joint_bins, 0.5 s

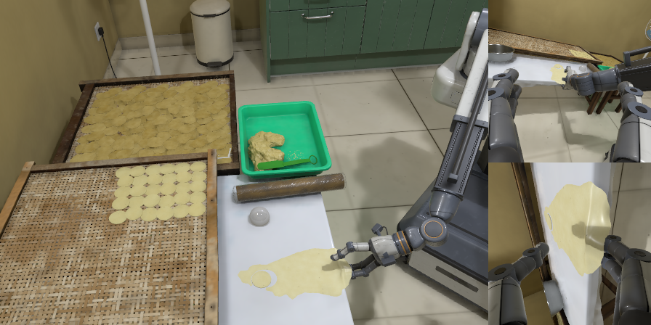R joints -12 57 162 -82 -50 -67, 681 -220 30, 64 -64 -44, -31 31 -90, 54, tips 0 -36 146, 12 35 147, -12 35 147. L joints 26 60 12 88 -86 -19, 505 124 226, 48 -87 -7, -85 -49 18, 126, tips 0 75 145, 12 -74 147, -12 -74 147. Torso joints 348. Camera 1333 95 1010, -53 -53 -66, -67 74 -5

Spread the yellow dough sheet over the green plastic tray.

130 130 127 142 133 117 81 128 134 128 128 121 128 128 122 128 128 128 128 128 128 128 255 128 128 128 128 128 128 128 128 128 128
